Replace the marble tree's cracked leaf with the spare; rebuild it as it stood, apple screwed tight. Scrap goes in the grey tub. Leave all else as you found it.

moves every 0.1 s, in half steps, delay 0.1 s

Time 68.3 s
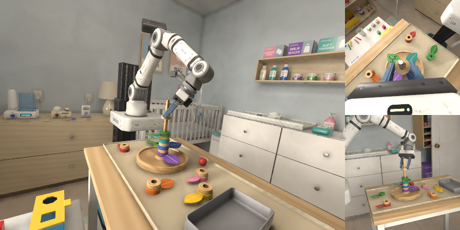C509 R495525412444582509515500599041e479435472

R496406498
R498404499
R498400504
R497402512
R495434531499502502500
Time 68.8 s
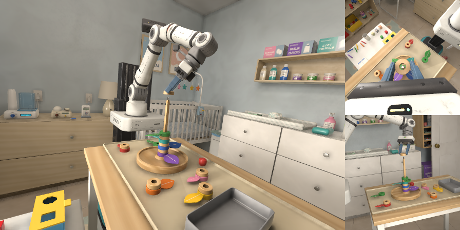C509 R495499413444582509515500599041e474428479

R492480549499504502500
R492538569502506501500
R490582577502508501500
R491608580500510500500
R493616576501510498500
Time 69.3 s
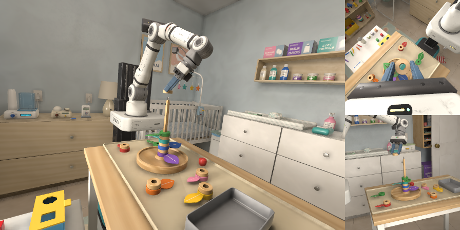C509 R493504429443582511520500598041e471423487

R494618574501510498500
R495620573501510498500
R497622567501508498500
R499624564501508498500
R500628553500508500500
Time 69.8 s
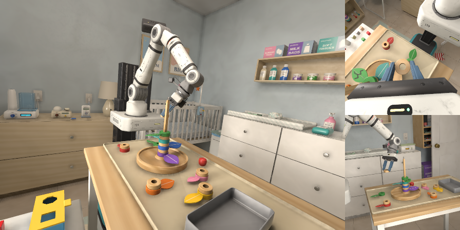C509 R492535448445582516528500596041e475424488

R501626540500508500500
R502604525
R499576513
R498540504
R498516499
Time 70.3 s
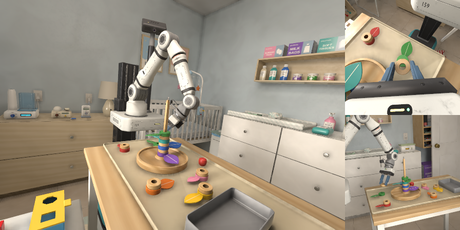C509 R493561456445582519532500595041e487434480

hold
hold
R486512502
R473526505
R465538508
R468542507
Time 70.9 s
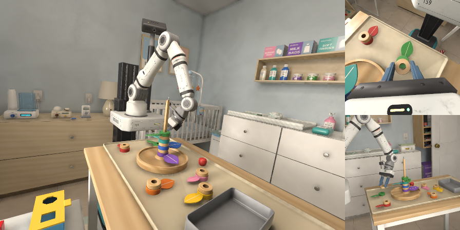C509 R490564456446582519532500595041e488436478

R480538506
R490528502
R496516500
R498506499500500500521
R498502499
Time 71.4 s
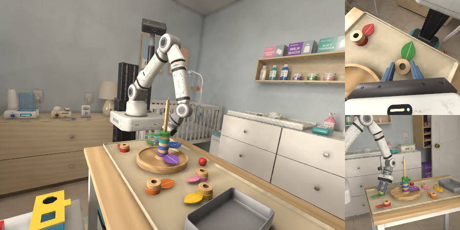C509 R486571457445582518532500595041e489440474

hold
hold
hold
hold
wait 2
R502476496
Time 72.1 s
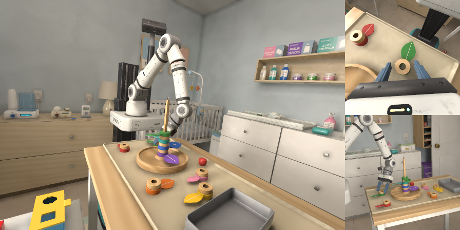C509 R486571457445582518532500595062e489440474

R506450487500498500500
R517430468499484502500
R530430450498464504500
R534440441497442505500
R530452441497428507500
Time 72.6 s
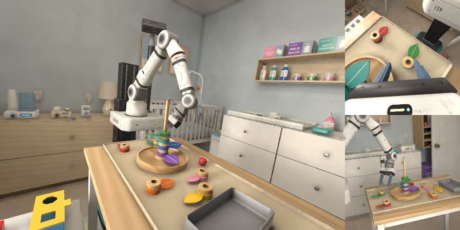C509 R491557450442581508515501599062e486434480

R525458441498420510500
R526460439497418512500
R524462439495418511500
R521462437496420509500
R516462428497422507500
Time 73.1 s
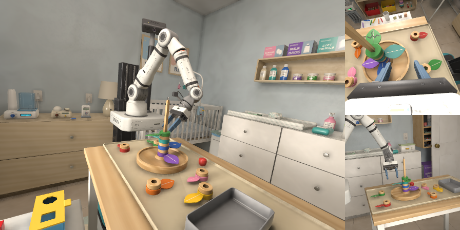C509 R498546435445575464447502585062e486429489

R510464423497428507500
R503466428497454505500
R499472440
R500484462
R499496484500500500500
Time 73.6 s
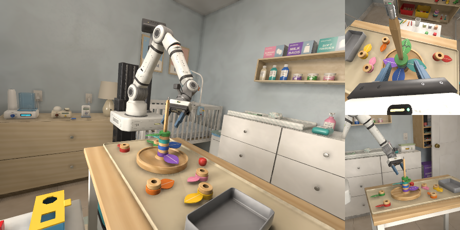C509 R500537418461572443417500556062e478424491

hold
hold
R489520486
R480536473
R476542467
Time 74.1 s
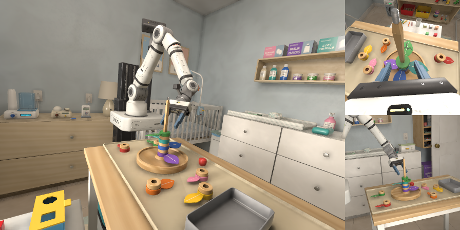C509 R499539415461572443417500556062e478424490

R481536474
R489522486
hold
hold
R497500501498500499460
